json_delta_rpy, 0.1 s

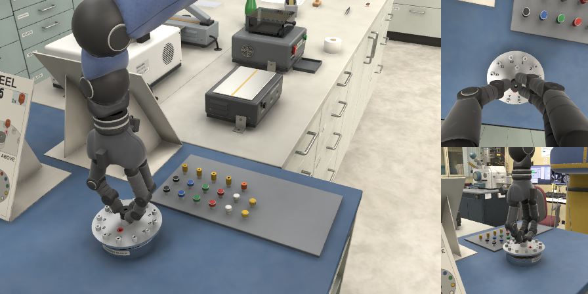R 881 87 82, 0 0 -100, -100 3 0, 10, tips 0 -18 175, 15 10 178, -15 19 177. Base. Camera 490 667 659, 27 -79 -55, -95 -32 0

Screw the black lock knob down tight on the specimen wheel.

{"arm": {"position": {"x": 0.5, "y": -0.3, "z": -0.8}, "rotation": {"roll": 0.0, "pitch": 0.0, "yaw": -10.7}, "grip": 0.00}}
